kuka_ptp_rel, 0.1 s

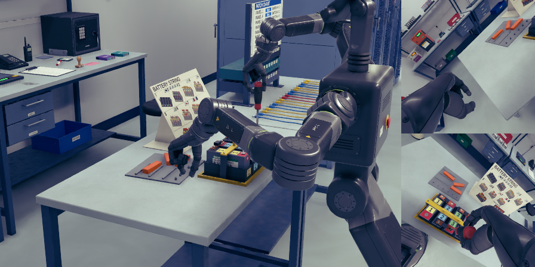R joints 142 53 -124 117 104 -76 58, 381 -225 308, -30 1 -95, 95 -2 -30, 28, tips 15 26 124, 24 67 125, 6 70 125, -10 42 56, -22 41 51. L joints 134 96 -127 128 76 -65 26, 366 371 202, 0 0 -100, -99 17 0, 6, tips 16 -32 124, 16 -62 126, 6 -43 74, -10 -40 66, -22 -39 59. Torso joints 374. Base. Camera -306 1658 792, 42 -85 -31, -90 -44 0

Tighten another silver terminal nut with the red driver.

R: PTP_REL {A1 0.23, A2 -1.72, A3 -0.35, A4 0.01, A5 0.03, A6 -2.96, A7 12.71}
R: GRIP(13.2)
L: GRIP(6.2)
